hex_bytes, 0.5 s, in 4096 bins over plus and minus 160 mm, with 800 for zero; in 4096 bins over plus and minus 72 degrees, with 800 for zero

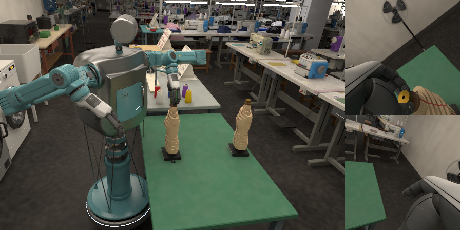R -203 443 751, 17 95 26, 83 0 -57, 96, tips 15 -11 123, 21 103 125, 4 104 125. L 27 521 1175, 0 100 0, -42 0 91, 20, tips 16 -31 123, 24 -66 125, 7 -67 125. Base. Camera 866, 2 46 89, 100 -4 0

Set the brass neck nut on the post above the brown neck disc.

8008008008008008000008008008008008008008008008007FB7FE7E38098008C1F398007E57F67FF8137FA7F481D7F0800800800
